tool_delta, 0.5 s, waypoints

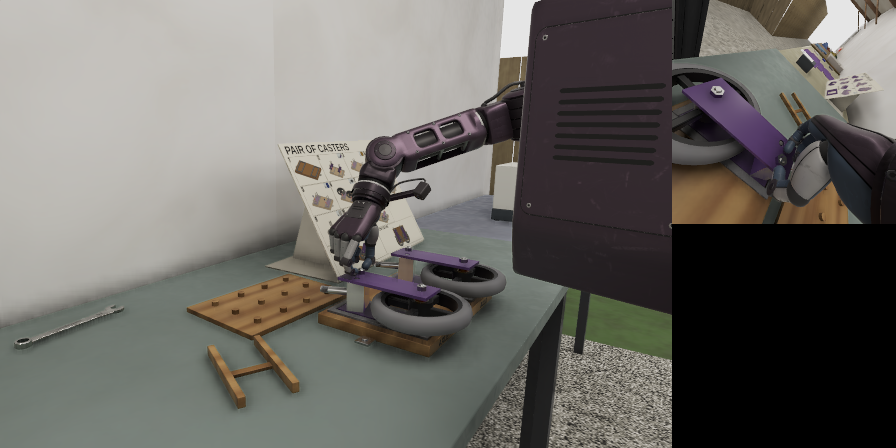R 40 233 715, 0 100 0, -56 0 -83, 11, tips 15 23 90, 14 56 91, 6 36 62, -8 34 55, -18 33 50. Base. Camera 307, 0 21 98, 100 -1 0

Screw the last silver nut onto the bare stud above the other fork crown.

R502502501500499386500t500500500i500501500m500500500r500500500l500500500 B500500500
